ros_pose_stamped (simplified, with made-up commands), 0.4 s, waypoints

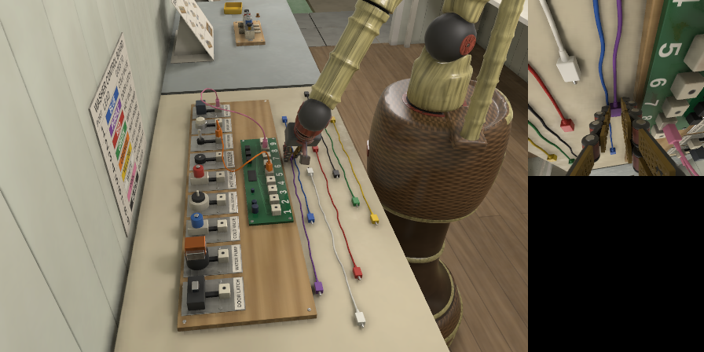R 439 115 27, 24 -53 -81, 96 26 11, 16. Base. Camera 344 1217 807, 13 -78 -62, -99 -15 -1
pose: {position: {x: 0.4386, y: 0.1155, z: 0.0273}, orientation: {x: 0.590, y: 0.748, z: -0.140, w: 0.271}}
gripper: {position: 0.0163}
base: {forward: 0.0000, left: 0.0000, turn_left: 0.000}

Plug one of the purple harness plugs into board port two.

pose: {position: {x: 0.4231, y: 0.1435, z: 0.0813}, orientation: {x: 0.633, y: 0.751, z: -0.138, w: 0.127}}
gripper: {position: 0.0001}
base: {forward: -0.0001, left: 0.0000, turn_left: 0.000}
